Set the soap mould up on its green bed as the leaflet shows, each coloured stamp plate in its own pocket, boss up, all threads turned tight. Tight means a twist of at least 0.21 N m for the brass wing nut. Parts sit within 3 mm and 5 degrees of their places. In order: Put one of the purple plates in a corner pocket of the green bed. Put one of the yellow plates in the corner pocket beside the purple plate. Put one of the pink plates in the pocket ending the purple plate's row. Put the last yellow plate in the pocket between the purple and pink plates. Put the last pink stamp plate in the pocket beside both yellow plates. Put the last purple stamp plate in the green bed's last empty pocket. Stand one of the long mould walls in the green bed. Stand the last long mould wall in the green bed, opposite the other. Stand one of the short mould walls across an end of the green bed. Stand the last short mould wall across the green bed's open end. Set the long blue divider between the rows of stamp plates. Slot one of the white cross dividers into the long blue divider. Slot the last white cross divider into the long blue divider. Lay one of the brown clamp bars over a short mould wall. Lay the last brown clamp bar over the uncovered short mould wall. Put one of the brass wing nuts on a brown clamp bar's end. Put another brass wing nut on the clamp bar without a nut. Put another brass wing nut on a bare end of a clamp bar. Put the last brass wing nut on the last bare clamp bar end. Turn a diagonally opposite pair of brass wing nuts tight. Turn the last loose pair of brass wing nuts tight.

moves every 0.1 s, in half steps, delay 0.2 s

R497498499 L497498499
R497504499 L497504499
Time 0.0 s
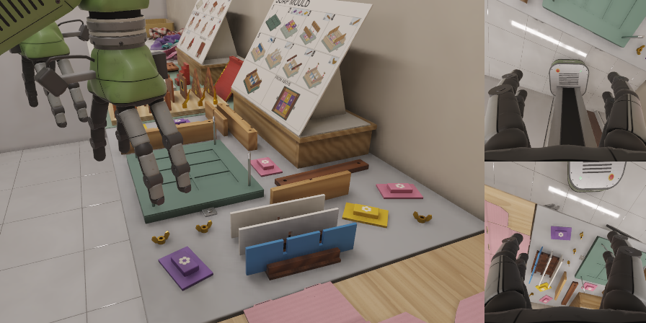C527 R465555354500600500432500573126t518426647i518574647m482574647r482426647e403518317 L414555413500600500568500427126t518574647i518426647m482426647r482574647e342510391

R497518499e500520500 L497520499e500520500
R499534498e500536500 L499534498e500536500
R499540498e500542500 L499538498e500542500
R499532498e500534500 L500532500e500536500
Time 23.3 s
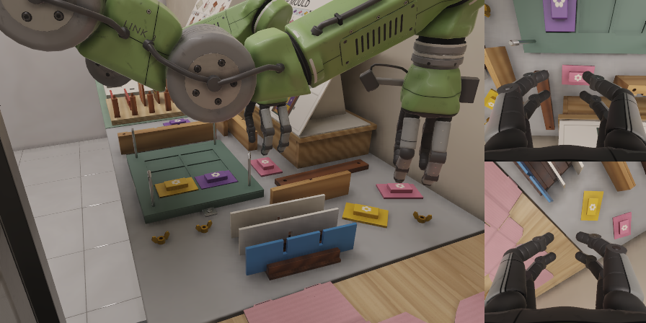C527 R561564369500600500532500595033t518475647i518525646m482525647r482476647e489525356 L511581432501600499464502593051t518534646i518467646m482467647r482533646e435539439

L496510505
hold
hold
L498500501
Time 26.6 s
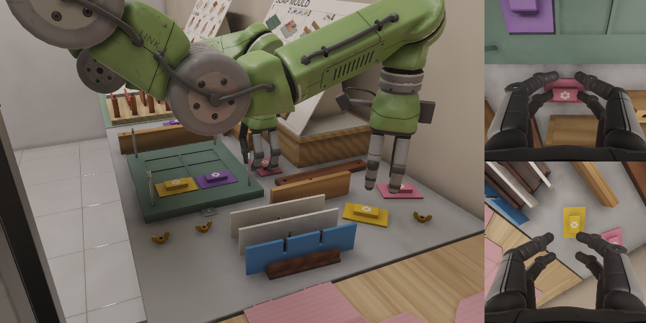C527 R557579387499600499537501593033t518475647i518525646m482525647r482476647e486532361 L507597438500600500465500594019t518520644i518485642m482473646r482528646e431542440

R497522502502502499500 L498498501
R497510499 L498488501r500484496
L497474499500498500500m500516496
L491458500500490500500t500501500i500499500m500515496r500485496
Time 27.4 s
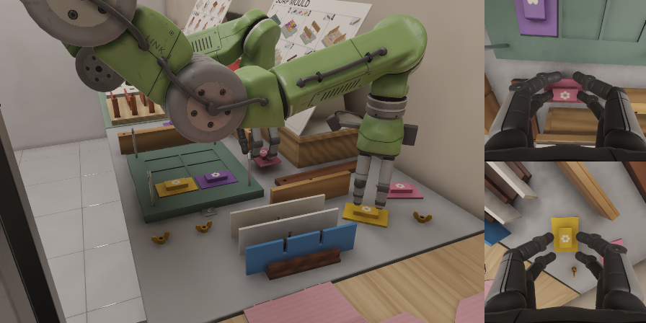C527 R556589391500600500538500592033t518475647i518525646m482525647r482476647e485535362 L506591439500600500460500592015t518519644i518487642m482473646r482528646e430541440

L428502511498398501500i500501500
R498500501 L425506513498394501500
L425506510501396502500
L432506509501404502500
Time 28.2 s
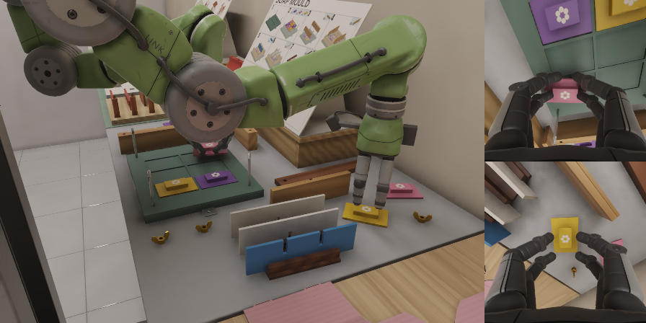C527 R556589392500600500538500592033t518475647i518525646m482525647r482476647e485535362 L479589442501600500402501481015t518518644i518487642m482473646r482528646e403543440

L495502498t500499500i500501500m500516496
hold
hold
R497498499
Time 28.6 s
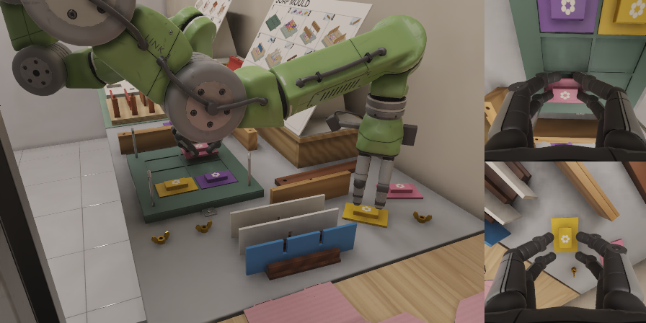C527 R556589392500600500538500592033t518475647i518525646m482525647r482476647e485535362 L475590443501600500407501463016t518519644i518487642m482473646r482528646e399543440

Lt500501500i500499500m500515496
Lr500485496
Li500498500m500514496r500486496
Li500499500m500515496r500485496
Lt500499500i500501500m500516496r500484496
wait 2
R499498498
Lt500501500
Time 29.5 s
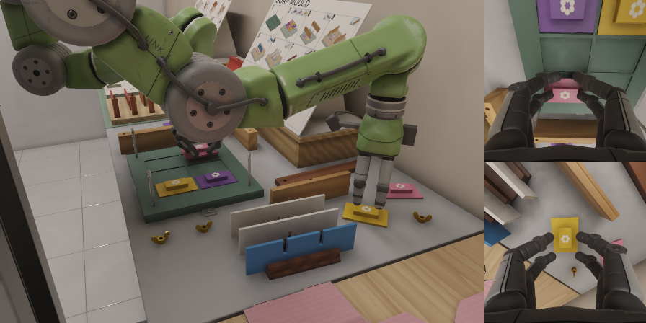C527 R556589392500600500538500592033t518475647i518525646m482525647r482476647e485535362 L475590443501600500407501463014t518518644i518487642m482473646r482528646e399543440

R499500498 Li500499500m500515496r500485496
R499500498 Lm500514496
Lm500515496
Lt500499500i500501500m500516496r500484496
R497504499 L498502501500498500500i500501500
R497514502499498498500 L497506499m500516495
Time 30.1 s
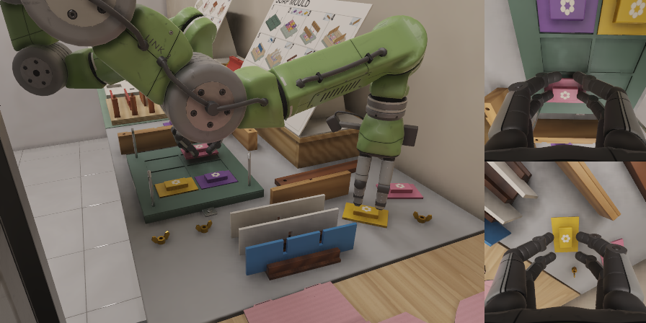C527 R556589391500600500538500592033t518475647i518525646m482525647r482476647e485535362 L475590443501600500407501463016t518519644i518487642m482473646r482528646e399543440

R495526503 L499510498498498501500
R496532500500498500500 L499512498t500501500i500499500m500515496
R497528499 L500512500m500514496r500485496
R499520498 L500508500i500498500
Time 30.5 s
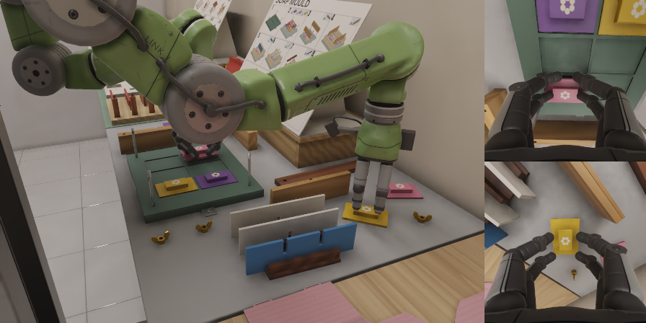C527 R555592392500600499538500593033t518475647i518525646m482525647r482476647e484535362 L475591443500600500407500462014t518518644i518488642m482473646r482528646e399543440

R500510500 L498504501i500499500m500515496
R497504499 Lt500499500i500501500r500484496
Lm500516496
hold
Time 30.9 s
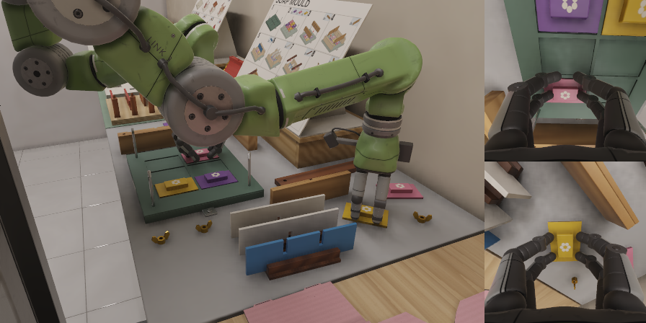C527 R556597392500600500537500593033t518475647i518525646m482524647r482476647e484536362 L475593443500600499407500462017t518519644i518486642m482473646r482528646e399543440

Lm500516495r500484495
Lt500501500m500515496r500484496
Rr500499500 Li500499500r500485496
Lm500514496
Rm500501500 Lm500515496
R497502499500500500500t500505500i500496500m500495500r500504500 Lt500502501i500498501m500513497r500487497
R499500498 L497502499t500510502i500488503m500502499r500497499
Rt500502500i500496500r500504500 Lt500518502i500477504m500490500r500509500
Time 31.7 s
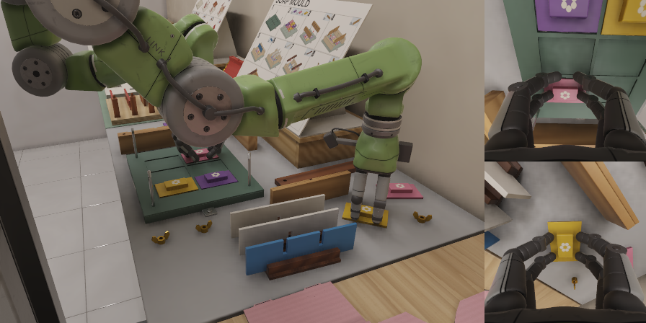C527 R556597392500600500537500593033t518476647i518524646m482524646r482476646e484536362 L475593443500600500407500462016t518519644i518487642m482473646r482528646e399543440

Rt500499500i500496500m500499500r500504500 Lt500519502i500475503m500487501r500513501
Ri500501500r500504500 Lm500486501r500514501
Ri500501500m500501500r500504500 Lm500487501r500513501
Rt500504499i500496499m500495499r500504499 Lm500490500r500511500
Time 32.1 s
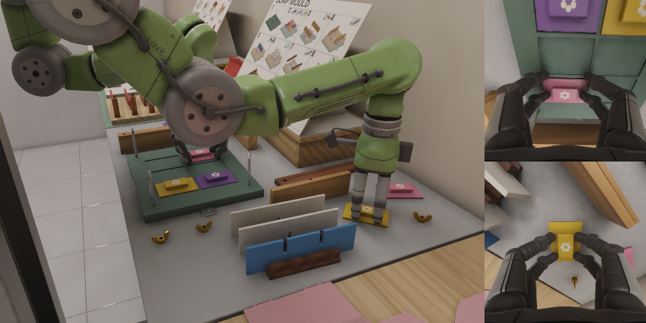C527 R556597392500600500537500593027t518477647i518521647m482521647r482480646e484536362 L475593443500600500407500462057t518538646i518464646m482465646r482534646e399543440

Rt500509497i500488496m500488496r500510496 Lm500498500r500503500
Rt500513495i500481493m500481493r500517493 L500498500r500498500
Rt500511496m500482493r500518493 L500496500m500502500r500496500
R498494501 L500490500m500502500
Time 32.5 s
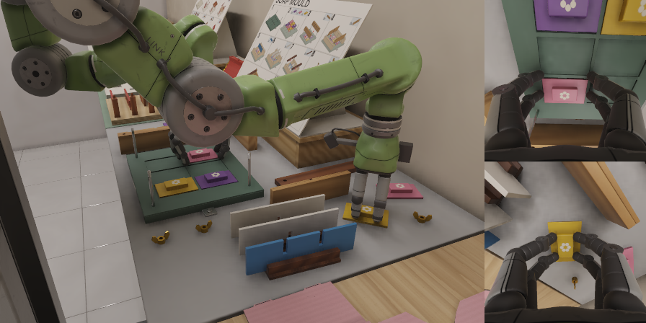C527 R556597391500600500537500593022t518481646i518519646m482519646r482482646e484536362 L475593443500600500407500462065t518541647i518459646m482456647r482545646e399543440

R498482501 L498482501m500502500
R494464501499498498500 L504466502500504500500
R485446506499496498500 L512446505500512500500
R469426518500492500500 L528428509501532502500
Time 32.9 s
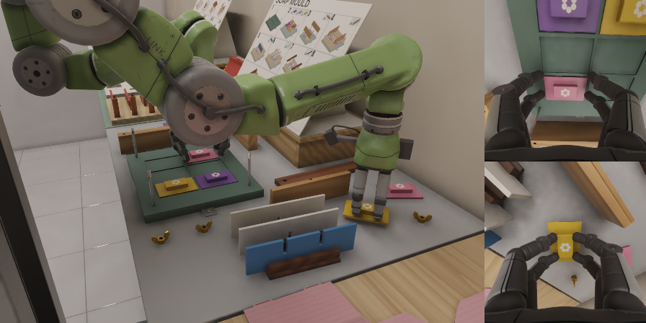C527 R556595392500600500537500593021t518482646i518518646m482519646r482482646e484536362 L475591443500600499407500462066t518541647i518459646m482458647r482542646e400543440

R448412530501486502500 L549414518501554502500
R429410540501480502500 L571416528500574500500
R411418550498474501500 L583430538500590500500
R401436556498470501500 L587450547500600500500
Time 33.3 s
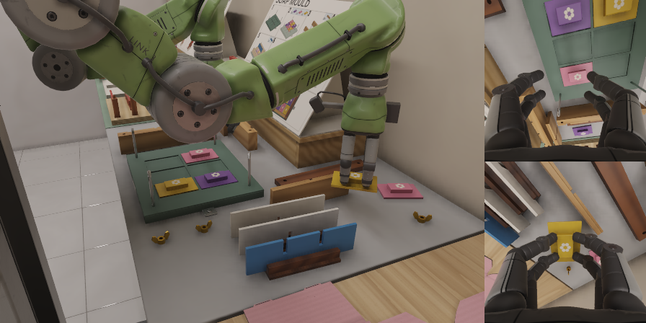C527 R547578396501600500530499596021t518482646i518518646m482519646r482482646e480535362 L484575446500600499400500491066t518541647i518459646m482458647r482541646e409540440

R394456560499470503500 L586468559502604499500
R391474559499470503500 L579484570501600497500
R393488558499470503500 L567494582501590497500
R394498560499468503500 L543500593501574497500
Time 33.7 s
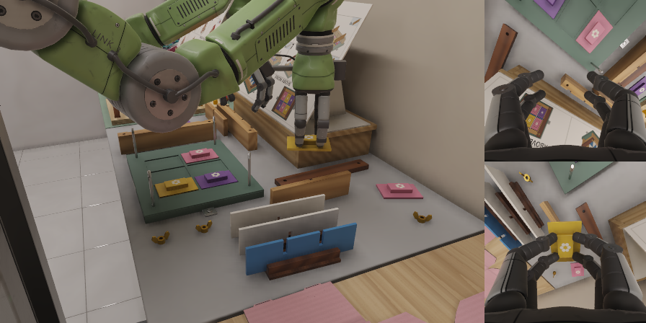C527 R526566407502600500509500600021t518482646i518518646m482519646r482482646e470532363 L502566458498600499419499559066t518541647i518459646m482458647r482541646e429529443

R394502560499468503500 L512502601501550497500
R391512559501470502500 L482500602502528496500
R390528558501470502500 L459500597502512496500
R397546554501470502500 L440502589
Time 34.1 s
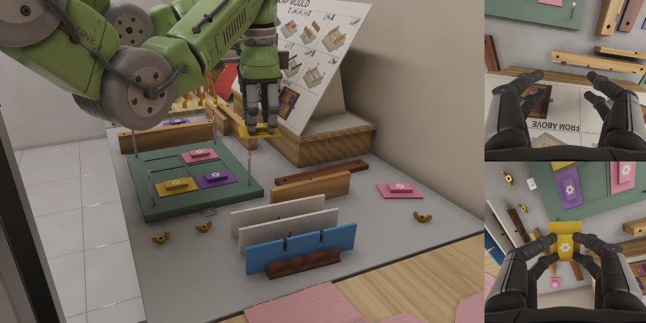C527 R504566420502600499486501599021t518482646i518518646m482519646r482482646e462531362 L508566478498600499454500589066t518541647i518459646m482458647r482541646e440525450

R410568549501474502500 L430502583
R431580537502480503500 L429502573
R456576523502488503500 L433502561
R475562512501494502500 L445502545
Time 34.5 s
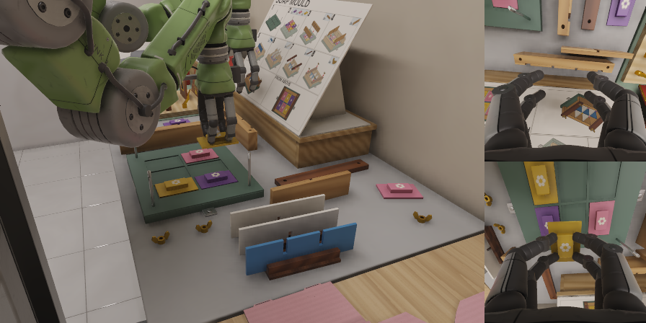C527 R484578430502600499467501594021t518482646i518518646m482519646r482482646e457538362 L495567496500600499457501590066t518541647i518459646m482458647r482541646e435525454

R489542504e498510497 L462502526e478452494
R497524499503498501500 L479502512
R499508498
hold
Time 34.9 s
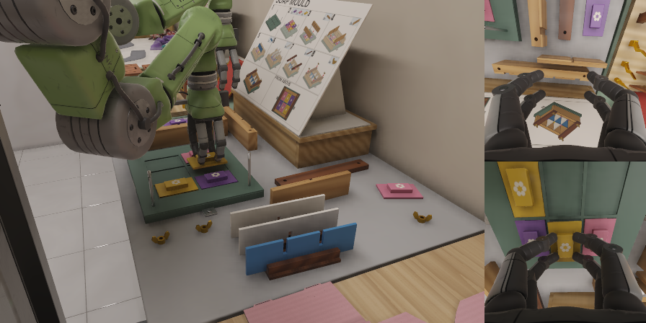C527 R479589433501600499463501593021t518482646i518518646m482519646r482482646e456542362 L485567505500600499457501590066t518541647i518459646m482458647r482541646e430521454

hold
L499498498
hold
hold
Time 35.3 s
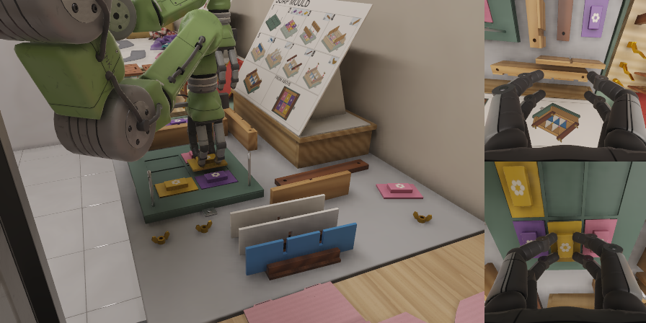C527 R479590433501600500463500593021t518482646i518518646m482519646r482482646e456542361 L484568505500600500457500590066t518541647i518459646m482458647r482541646e429519453

hold
hold
R500500496 L500498496
hold
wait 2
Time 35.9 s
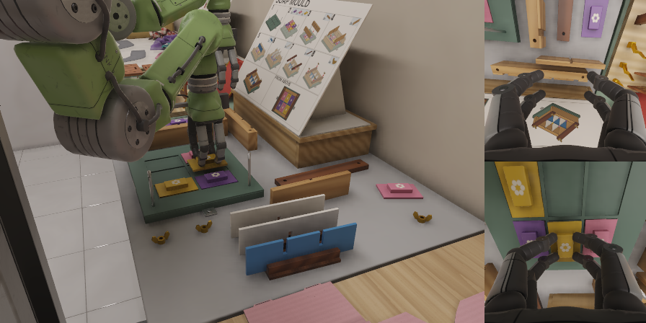C527 R479590433501600500463500593021t518482646i518518646m482519646r482482646e456542361 L484567505500600500457500590066t518541647i518459646m482458647r482541646e429519453

R501504497500502500500
R501508497
R501510497
R499512498
R499510498
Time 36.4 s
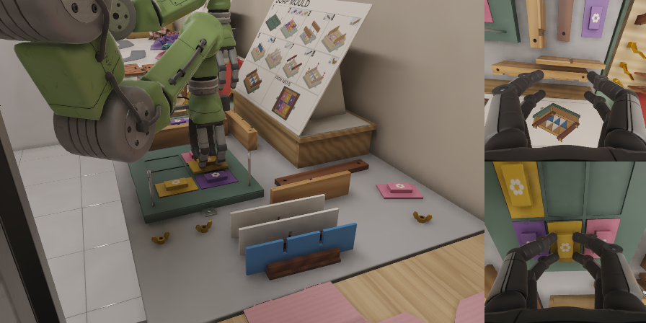C527 R480591433500600500464500593021t518482646i518518646m482519646r482482646e456542361 L484567505500600500457500590066t518541647i518459646m482458647r482541646e429519453

R499506498
hold
hold
hold
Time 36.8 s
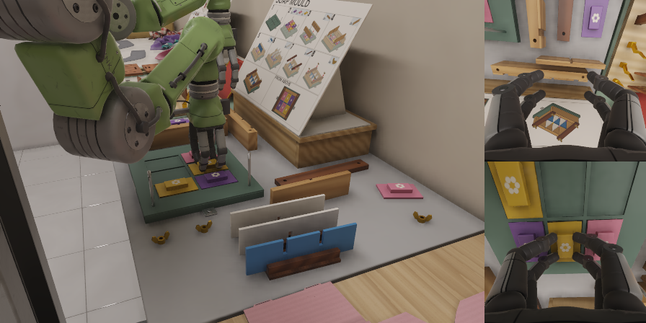C527 R480593433500600500463500593021t518482646i518518646m482519646r482482646e455543361 L484567505500600500457500590066t518541647i518459646m482458647r482541646e429519453

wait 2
R498502497t500505498i500492497m500491497r500509497
R498504497t500501500i500499500m500499500r500501500
Rt500499500i500501500m500501500r500499500
R498502497t500498500i500502500m500502500r500498500
R499500498t500498500i500502500m500502500r500498500
R499496498t500497500i500503500m500503500r500497500
R499488498t500491500i500510500m500510500r500489500
R501478497t500490501i500510501m500511501r500488501
R509458495500502500500m500508501r500491501
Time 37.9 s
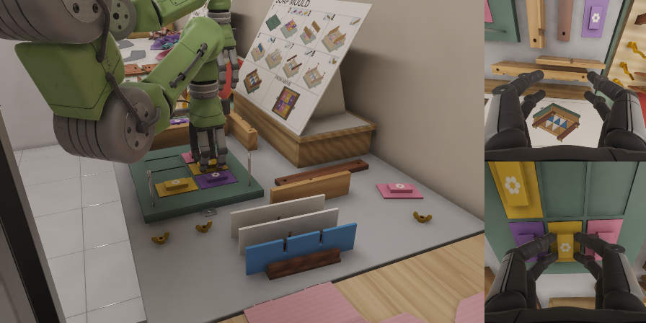C527 R480593433500600500463500593027t518479646i518522646m482522646r482479646e456543360 L484567505500600500457500590066t518541647i518459646m482458647r482541646e429519453

R521438493
R544426489500506500500m500501500r500499500
R569426484500508500500t500499500i500501500
R594440479500510500500
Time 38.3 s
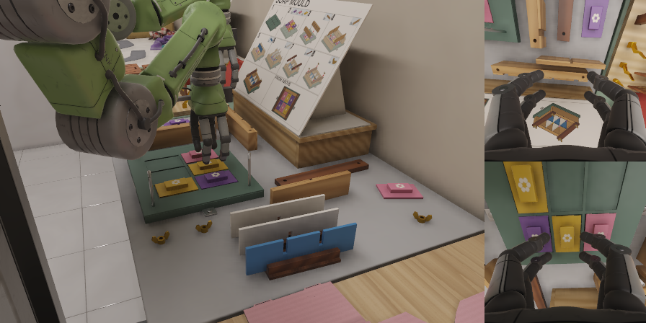C527 R482585432500600500464500593046t518469647i518531647m482531647r482468647e456541362 L484567505500600500457500590066t518541647i518459646m482458647r482541646e429519453

R611458474497512499500
R617478471497514499500
R617490471499514498500
R617498471499514498500
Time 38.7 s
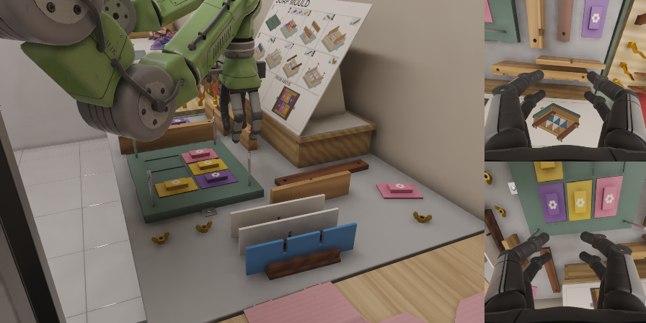C527 R501572429500600500471500596047t518468647i518532647m482532647r482468647e463536367 L484567505500600500457500590066t518541647i518459646m482458647r482541646e429519453

R617498471499514498500
R618498470501512497500
R618498470501512497500
R617498471501514497500
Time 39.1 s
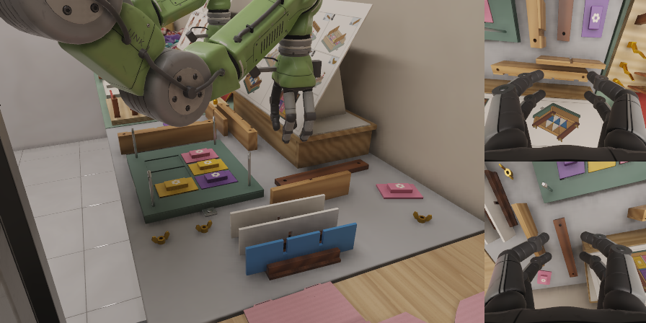C527 R526571423499600500481500598047t518468647i518532647m482532647r482468647e475533372 L484567505500600500457500590066t518541647i518459646m482458647r482541646e429519453

R618498472501514497500
R618504472501514497500
R615512472501514497500
R601532475501512497500
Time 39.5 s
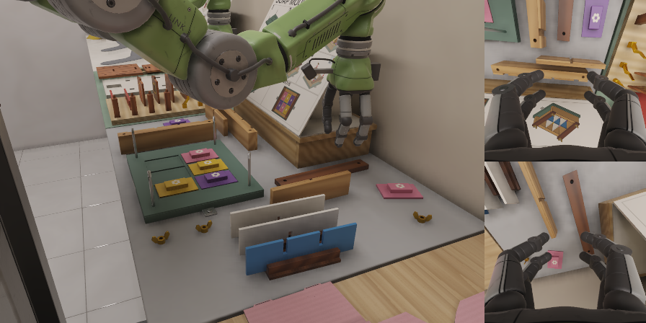C527 R551571418499600500490500600047t518468647i518532647m482532647r482468647e490528375 L484567505500600500457500590066t518541647i518459646m482458647r482541646e429519453

R585550479501510497500
R557562486e543460503
R533562493502504496500
R514548497
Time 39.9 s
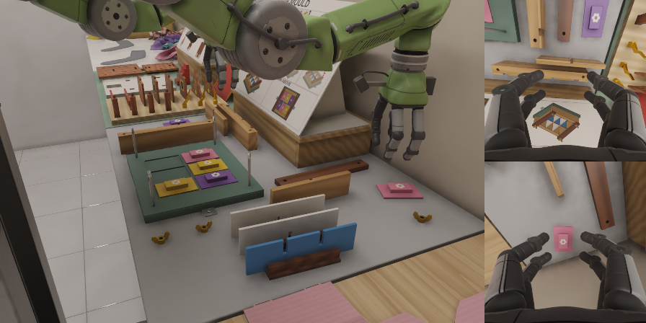C527 R573578413498600499499501600048t518468647i518532647m482532647r482468647e506518377 L484567505500600500457500590066t518541647i518459646m482458647r482541646e429519453

R502530499
R498514501
hold
hold
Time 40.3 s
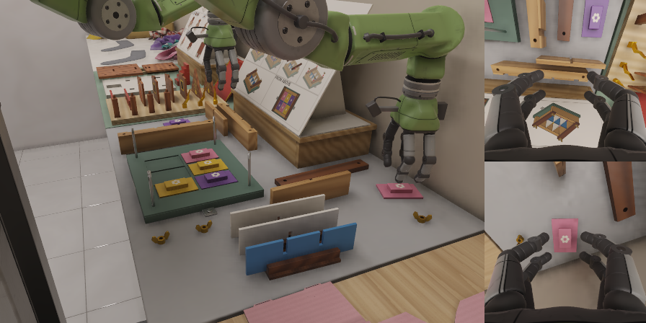C527 R578588412499600500501500600048t518468647i518532647m482532647r482468647e510513378 L484567505500600500457500590066t518541647i518459646m482458647r482541646e429519453

hold
hold
R498510497500502500500t500505500i500495500m500495500r500505500
R500522496
R500530496499502498500t500505500i500495500m500495500r500505500
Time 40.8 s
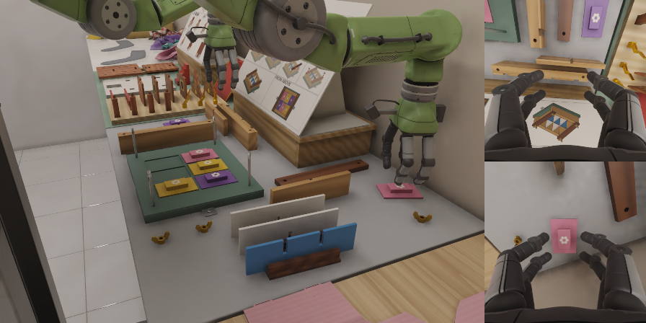C527 R578589413500600500501500600048t518468647i518532647m482532647r482468647e510514378 L484567505500600500457500590066t518541647i518459646m482458647r482541646e429519453

R499530498t500501500i500498500m500498500r500502500
R497524499t500505498i500493498m500493498r500507498e509494504
R499514498t500502500i500498500m500498500r500502500
R498506497t500504499i500495499m500494499r500506499
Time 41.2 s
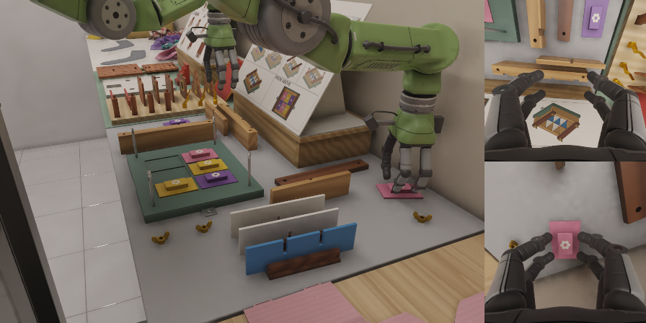C527 R578594412500600499502501600037t518473647i518527647m482527647r482473647e512512379 L484567505500600500457500590066t518541647i518459646m482458647r482541646e429519453

Rt500508498i500490497m500489497r500511497
Rt500499501i500502501m500502501r500499501
Rr500495502
Rt500495502i500506502m500506502r500494502
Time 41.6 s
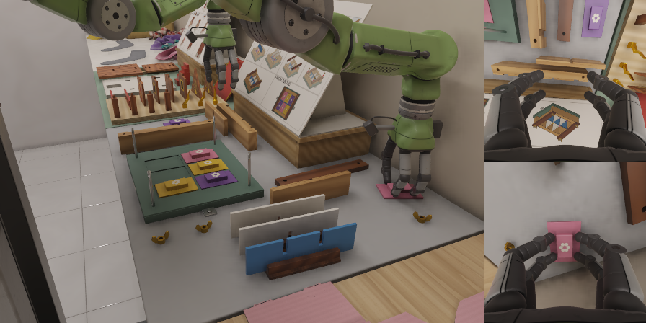C527 R579597412501600500502500600026t518479645i518520645m482520645r482480645e512511379 L484567505500600500457500590066t518541647i518459646m482458647r482541646e429519453

Rt500496501i500505502m500505501r500495501
Rm500504501r500495501
Rt500499500i500504501
Rt500504500i500499501m500499501r500502501 L499498498t500497500i500503500m500503500r500497500
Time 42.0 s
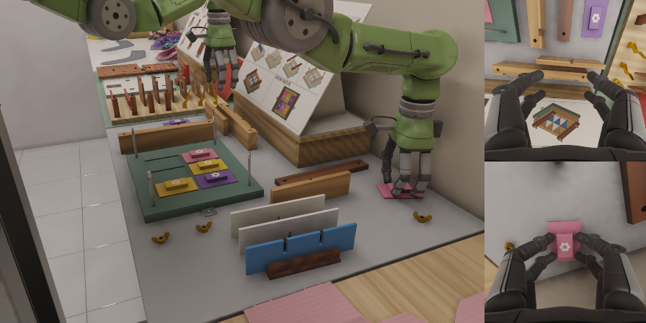C527 R579597412501600500502500600032t518475647i518523646m482524646r482477647e512511379 L484567505500600500457500590066t518541647i518459646m482458647r482541646e429519453

Rt500506500i500496500m500495500r500505500 L499490498t500492500i500508500m500508500r500492500
R496502498t500506500i500495500r500506500 L499480498t500488500i500512500m500512500r500488500
R496502498t500506500i500494500m500494500r500507500 L499474498t500488500i500512500m500512500r500488500
Rt500501500i500495500m500494500r500506500 L499476498t500499500i500502500m500502500r500498500
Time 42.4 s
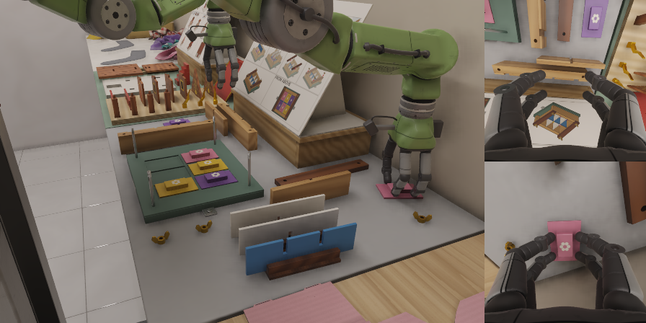C527 R579597412501600500502500600027t518479647i518522647m482523647r482477647e512511379 L484566505500600500457500590056t518536647i518464646m482463647r482537647e429519453

Ri500499500m500494500r500506500 L499492498t500495499i500507499m500508499r500492499
Rt500505498i500495498m500494498r500506498 L499508498t500497500i500502500m500503500r500498500
Rt500511496i500488495m500488495r500513495 L500510500t500495500i500505500m500505500r500495500
R496502498500500500500t500515494i500481492m500482492r500519491 Lt500497499i500505499m500505499r500495499
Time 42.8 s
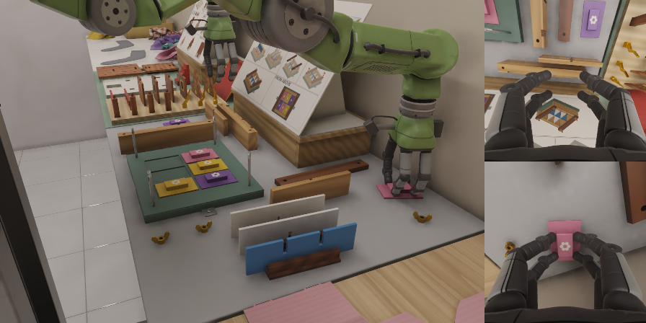C527 R579596412501600500502500600024t518480647i518520647m482519648r482481648e512511379 L484563505500600500457500590039t518528646i518472646m482472646r482528646e429517453

Rm500481493r500519492 L499498498t500492498i500513497m500513497r500487497
Rm500482493 Lt500499500i500501500m500502500r500498500
R496490498 Lt500502501i500497501m500497501r500503501
R495478498 Li500494502
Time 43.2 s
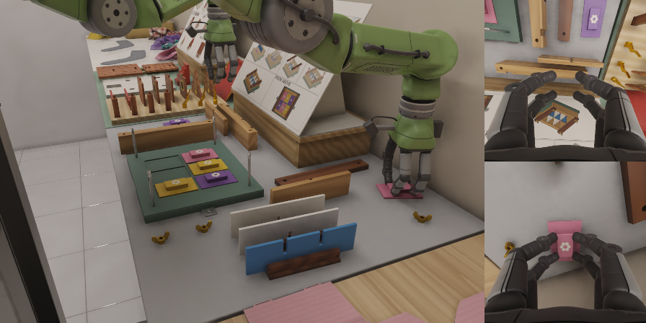C527 R579597412501600500502500600020t518482646i518518646m482519646r482482646e512512379 L484564505500600500457500590024t518521645i518481645m482481645r482519645e429518453

R490454499500498500500
R477436499500496500500
R452420500500494500500
R428412502500490500500
